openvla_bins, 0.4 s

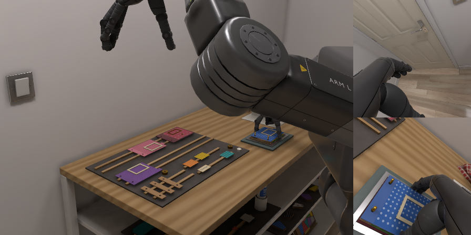R 392 66 1589, -5 96 28, -76 -22 61, 92, tips 15 -9 124, 24 98 126, 6 97 125, -10 42 58, -22 41 53. L -70 -143 710, 0 94 35, 100 3 -8, 96, tips 15 12 123, 21 -106 124, 4 -106 125, -13 -107 122, -28 -104 102. Base. Camera 646, 0 -94 -35

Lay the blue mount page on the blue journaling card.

128 129 129 128 128 128 255 127 123 126 128 133 127 128 131 128 128 128 128 128 128 128 128 128 128 128 128 128 255 128 128 128 128 128 128 128 128 128 128 128 128 128 128 128 128 128 128
